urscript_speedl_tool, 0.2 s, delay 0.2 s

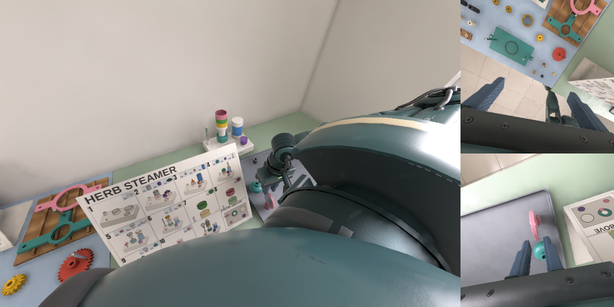R 140 484 292, -1 100 1, -93 0 -37, 22. L -547 143 -32, 0 100 0, 73 0 68, 110. Base. Head -43 46. Camera 590, 0 72 70, 100 0 0

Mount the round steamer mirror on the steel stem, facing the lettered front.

speedl(in_tool([0.037, -0.003, 0.073, 0.00, 0.00, 0.00]), a=5) # right
rq_move(203) # right
speedl(in_tool([0.000, 0.000, 0.000, 0.00, 0.00, 0.00]), a=5) # left
rq_move(0) # left
set_base([0.000, 0.000, 0.00])
set_head([0.00, 0.00])
